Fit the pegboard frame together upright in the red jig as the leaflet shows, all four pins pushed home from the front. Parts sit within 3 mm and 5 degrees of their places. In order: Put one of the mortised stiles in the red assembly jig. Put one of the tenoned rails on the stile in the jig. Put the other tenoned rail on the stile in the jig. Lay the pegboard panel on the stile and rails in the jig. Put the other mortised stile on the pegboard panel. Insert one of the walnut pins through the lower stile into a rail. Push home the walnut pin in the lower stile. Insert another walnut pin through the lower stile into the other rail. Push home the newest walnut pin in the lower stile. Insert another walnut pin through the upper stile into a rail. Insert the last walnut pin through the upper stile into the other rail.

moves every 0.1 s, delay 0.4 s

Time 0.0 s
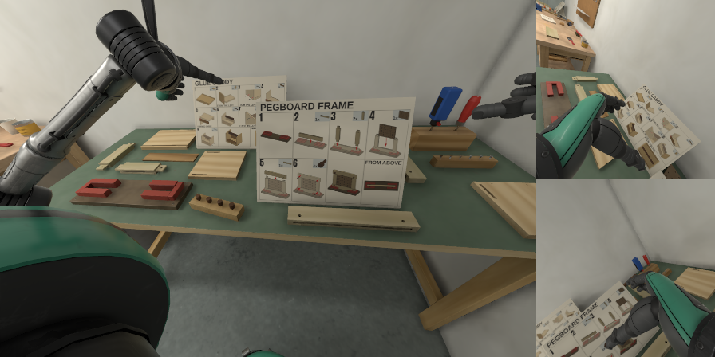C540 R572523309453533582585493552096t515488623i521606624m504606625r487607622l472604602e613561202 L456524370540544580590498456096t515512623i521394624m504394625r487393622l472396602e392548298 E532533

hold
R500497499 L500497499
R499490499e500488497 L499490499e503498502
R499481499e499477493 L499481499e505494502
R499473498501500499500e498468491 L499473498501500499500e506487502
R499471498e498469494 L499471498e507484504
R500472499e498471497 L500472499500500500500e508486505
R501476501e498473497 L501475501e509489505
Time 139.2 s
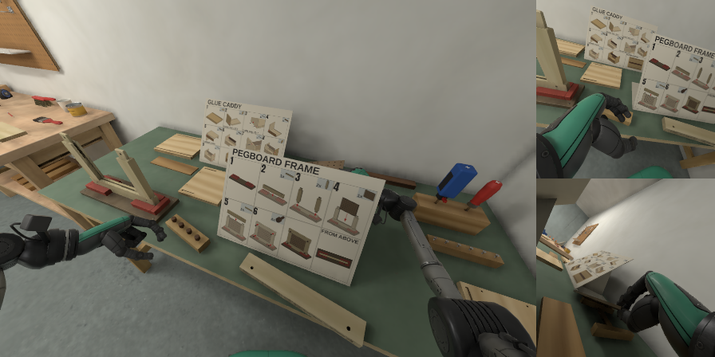C541 R565619382449558563463418544000t515533623i523546624m506550624r490540560l479540554e580596265 L430606309574566490494491401036t515479624i524428625m506428625r490460566l479461559e413602214 E500539

R498486503t506536482r499501498l500501499
R498481504
R498480504
R498480504i495482490r500502499
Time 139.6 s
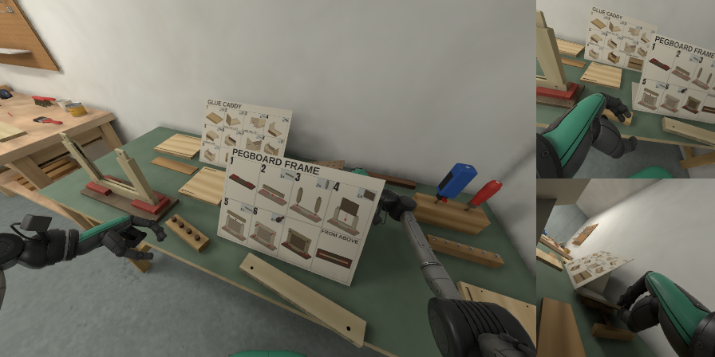C541 R564618382449558564463418544000t515533623i522547624m506550624r490541557l479541552e580596264 L430606309574566490494491401036t515479624i524428625m506428625r490460566l479461559e413602214 E500539

R497479505
R496477507498500499500
R494475510497500497500
R493473512496501496500
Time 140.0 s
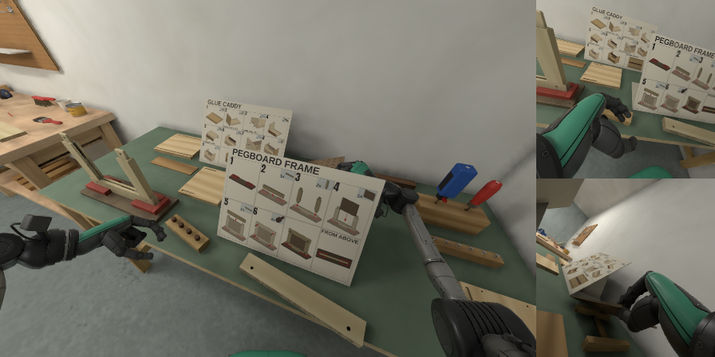C541 R563610384449558563463419545000t515534623i522547625m506549623r490542556l478542551e581595264 L430606309574566490494491401036t515479624i524428625m506428625r490460566l479461559e413602214 E500539

R492473512496500496500
R492474513495500496500
R491473514495500496500e510482515
R489473516494501495500
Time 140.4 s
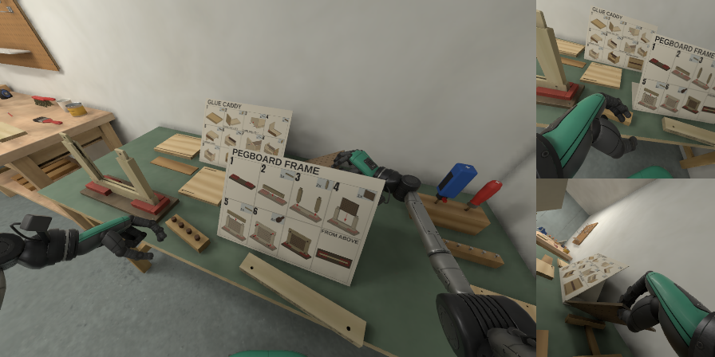C541 R561601387451562561461421548000t515534623i523547625m506549624r490543556l478542551e584592267 L430606309574566490494491401036t515479624i524428625m506428625r490460566l479461559e413602214 E500539

R488473518494501494500
R488474520493500494500t505534483i494480489m499485491
R487475520493500494500
R488473519494500495500
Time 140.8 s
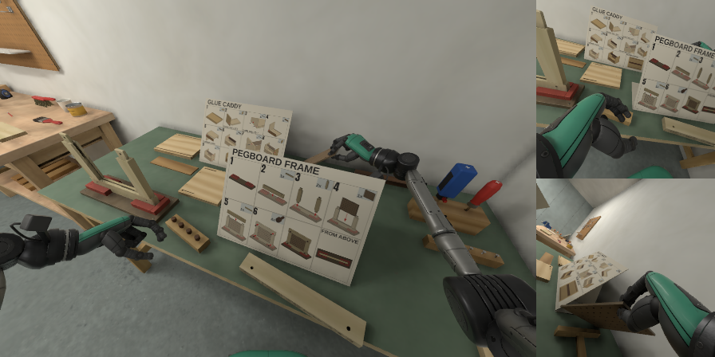C541 R557591393454569556456428553000t515535623i523548625m506549624r490543556l478542551e587585273 L430606309574566490494491401036t515479624i524428625m506428625r490460566l479461559e413602214 E500539

R489470516495500495500
R494465510
R498462503t505532484i493479488m499484489
R501461500
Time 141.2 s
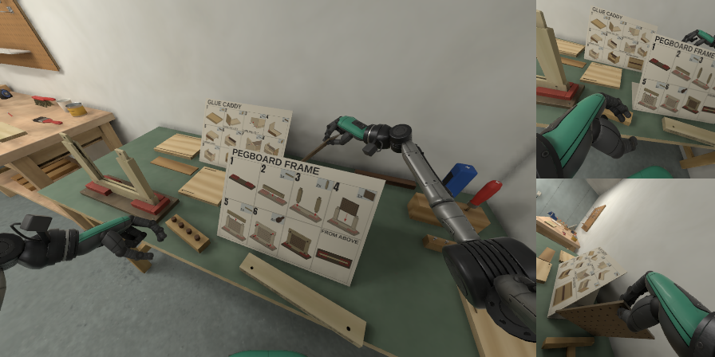C541 R552581401460577549451437560000t515535623i523548625m505549624r490543556l478542551e586575283 L430606309574566490494491401036t515479624i524428625m506428625r490460566l479461559e413602214 E500539

R501460499
R500460500
R500461500
R500461500
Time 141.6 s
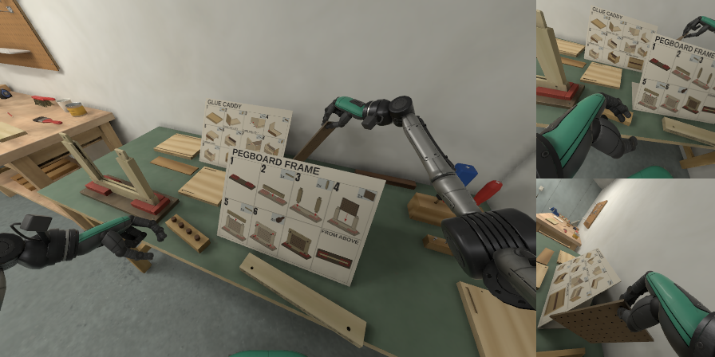C541 R551566404462580547449440562000t516535622i524548625m506550624r490543556l478542551e586566288 L430606309574566489494491401036t515479624i524428625m506428625r490460566l479461559e413602214 E500539

R500460499
R500460499
R500460500
R500461500e499475506
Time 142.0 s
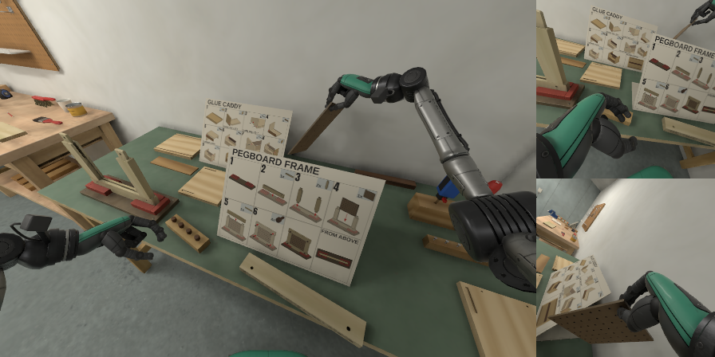C541 R551551404462580547449439561000t516535622i524548625m506550624r490543556l478542551e586559291 L430606309574566489494491401036t515479624i524428625m506428625r490460566l479461559e413602214 E500539

R500463500501501500500
R501476499
R500490499
hold
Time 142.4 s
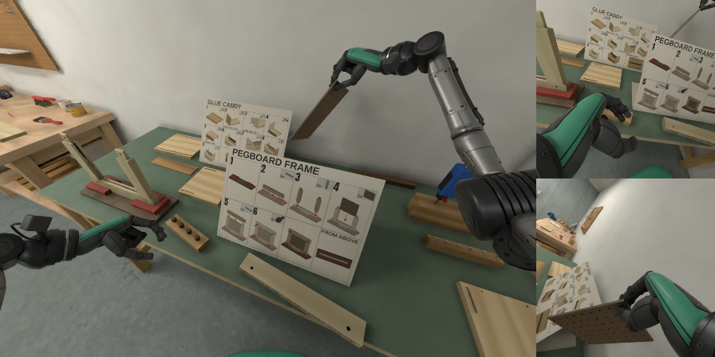C541 R550535404461580547449439561000t516535622i524548625m506550624r490543556l478542551e585550294 L430606309574566490494491401036t515479624i524428625m506428625r490460566l479461559e413602214 E500539

hold
hold
hold
hold
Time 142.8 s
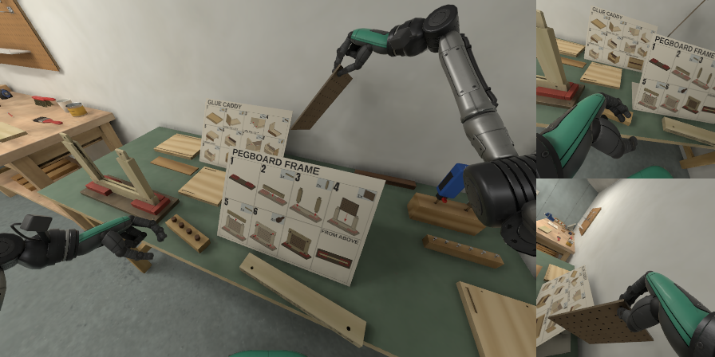C541 R550529404462579547450439561000t516535622i524548625m506550624r490543556l478542551e585546295 L430606309574566490494491401036t515479624i524428625m506428625r490460566l479461559e413602214 E500539

hold
R498488497499501500500
R496476495498502501500i492478487m498483488
R494467492497502501500
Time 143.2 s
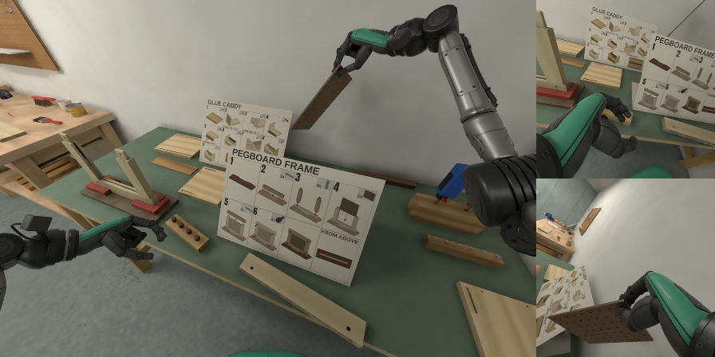C541 R550529404462579547450439561000t516535622i524548625m506550624r490543556l478542551e585546295 L430606309574566489494491401036t515479624i524428625m506428625r490460566l479461559e413602214 E500539

R492467490497503501500
R490465487496504502500
R489464484494505502500
R486463480493507503500
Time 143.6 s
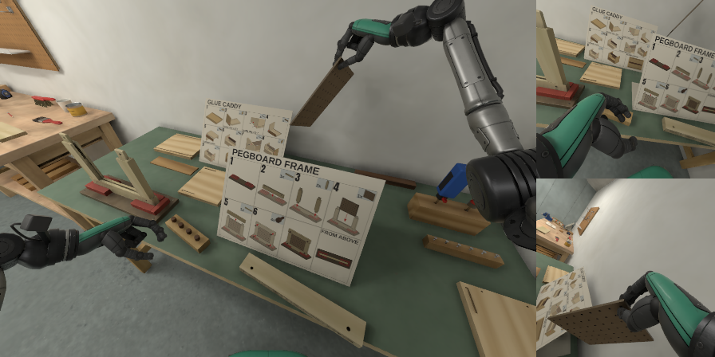C541 R549522402462580546451440564000t516535623i524548625m506549624r490543556l478542551e584542296 L430606309574566489494491401036t515479624i524428625m506428625r490460566l479461559e413602214 E500539

R483465477492508503500
R480468473490509504500
R479471471489509504500
R477475469488510504500
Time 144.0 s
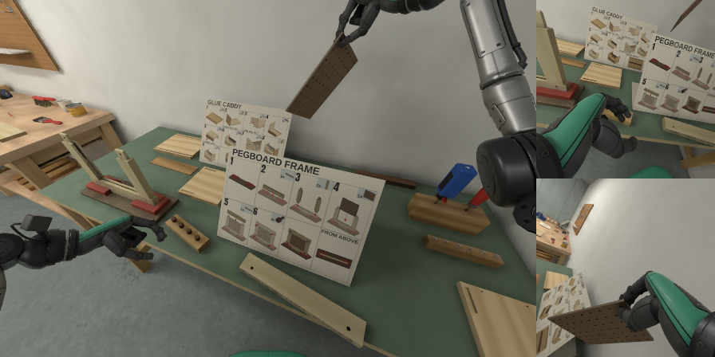C541 R544508396463583542458444572000t516535623i524548625m506549624r490543556l478542551e584536296 L430606309574566489494491401036t515479624i524428625m506428625r490460566l479461559e413602214 E500539

R476479468488511504500
R475482467487511505500t505531485i492478487e496484500
R476486466487511505500e496484499
R476489466487511505500
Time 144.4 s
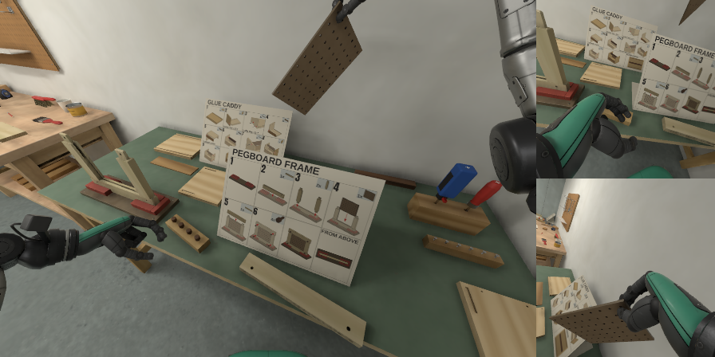C541 R536497384463586534471454584000t516535623i524548625m506549624r490543556l478542551e583529296 L430606309574566489494491401036t515479624i524428625m506428625r490460566l479461559e413602214 E500539

R476491467487511504500
R477493469488510504500
R478495471489510504500
R480497473489509504500
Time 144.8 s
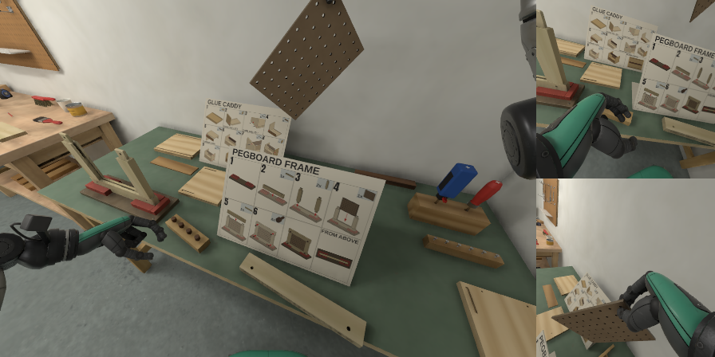C541 R526491370461589525488468594000t516535623i524548625m506549624r490543556l478542551e581523296 L430606309574566489494491401036t515479624i524428625m506428625r490460566l479461559e413602214 E500539

R482498475490508503500
R484498476491507503500e493487499
R485499478492507503500e497485497
R491499486494505502500e499489497
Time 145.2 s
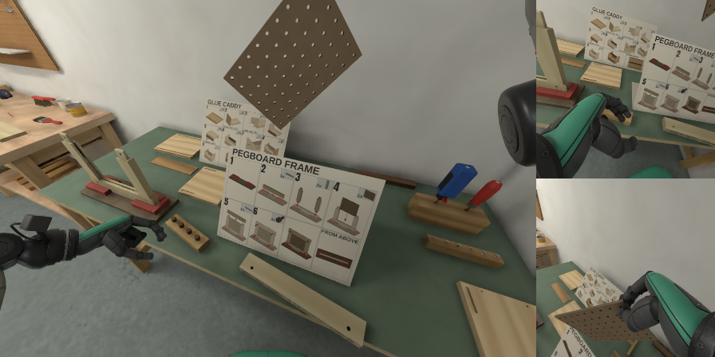C541 R516489358458589516503484599000t516535623i524548625m506549624r490543556l478542551e577519297 L430606309574566489494491401036t515479624i524428625m506428625r490460566l479461559e413602214 E500539

hold
hold
hold
Ri492477486m498484489
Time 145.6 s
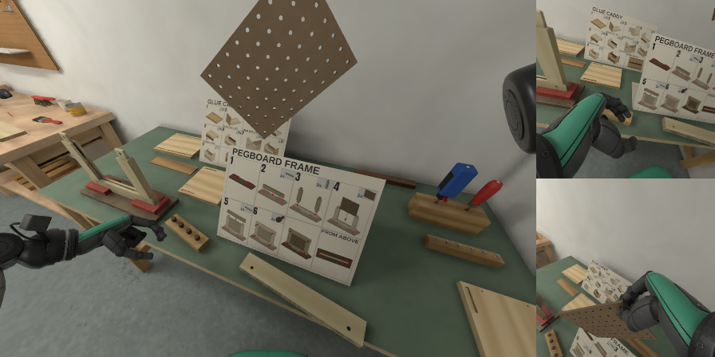C541 R510489349456589510513495599000t516535623i524548625m506549624r490543556l478542551e575515296 L430605309574566490494491401036t515479624i524428625m506428625r490460566l479461559e413602214 E500539

hold
B500501500
B500504499
B500508498
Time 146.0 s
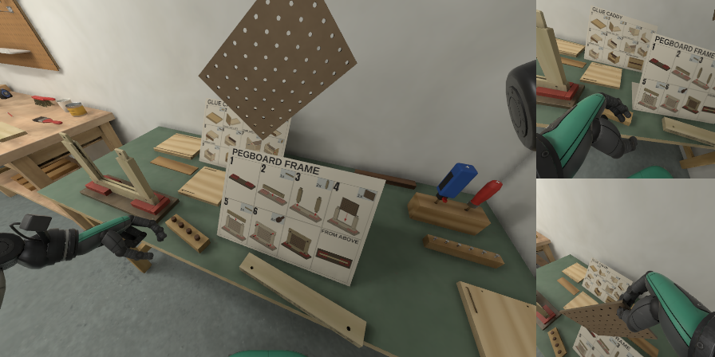C541 R510489349456589509513496599000t516535623i523548625m506549624r490543556l478542551e575514296 L430606309574566489494491401036t515479624i524428625m506428625r490460566l479461559e413602214 E500539

B500512497
B500516496
B501521494
B501525493
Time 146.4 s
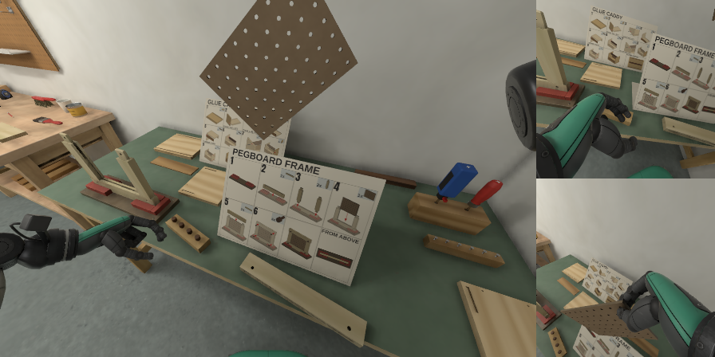C541 R510489349456589510513496599000t516535623i523548625m506549624r490543556l478542551e574514296 L430605309574566490494491401036t515479624i524428625m506428625r490460566l479461559e412602214 E500539

B501529492
B500532491
B501536489
Ri492476486m499485490 B501540488
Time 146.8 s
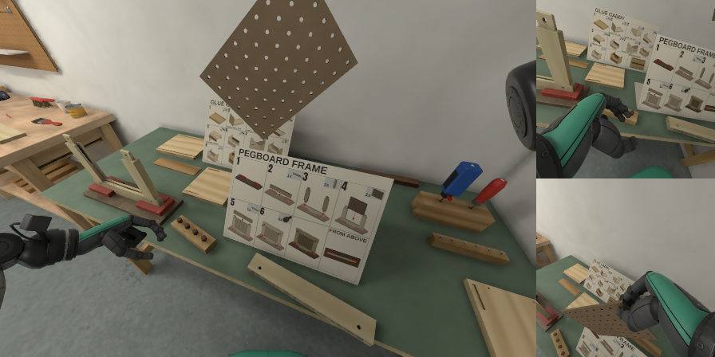C541 R510489349456589510513496599000t516535623i523548625m506549624r490543556l478542551e575514296 L430605309574566490494491401036t515479624i524428625m506428625r490460566l479461559e413602214 E500539

B501544487
B501547487
B501549486
B501552485
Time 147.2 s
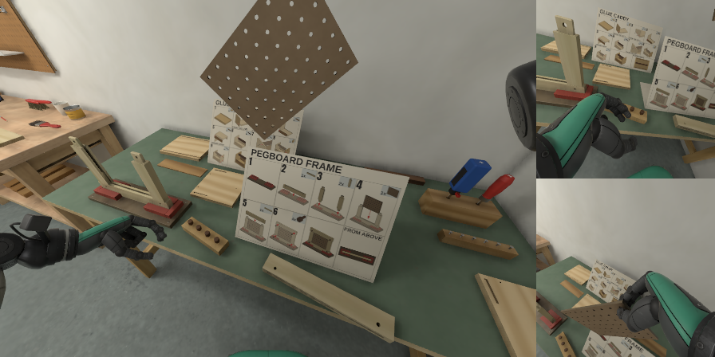C541 R510489349456589510513496599000t516535623i523548625m506549624r490543556l478542551e575514296 L430605309574566490494491401036t515479624i524428625m506428625r490460566l479461559e413602214 E500539

B501554484
B502557484
B502559484
B502561483
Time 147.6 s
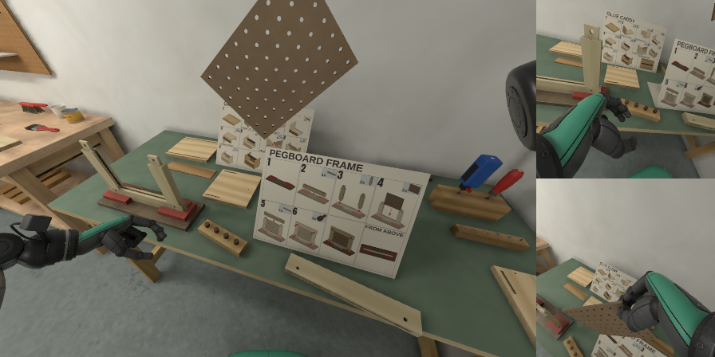C541 R510489349456589509513496599000t516534623i523547625m505549624r490543556l478542551e575514296 L430605309574566489494491401036t515479624i524428625m506428625r490460566l479461559e413602214 E500539

B501561482
B501562482
B502563482
B502564482
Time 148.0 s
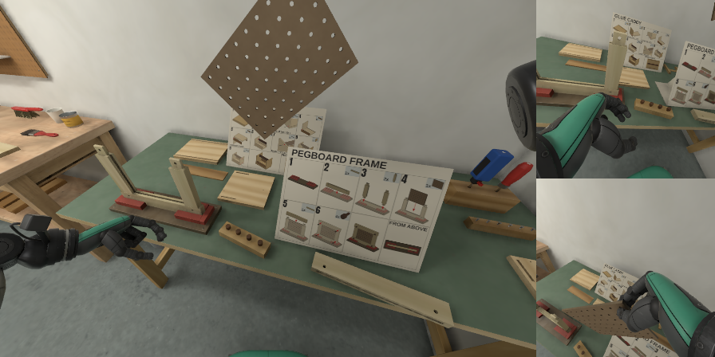C541 R510489349456589510513496599000t516534623i523547625m505549624r490543556l478542551e575514296 L430605309574566490494491401036t515479624i524428625m506428625r490460566l479461559e413602214 E500539

B502564482
B502564482
Rt505531486i492475485m499486491 B502564481
B501563482
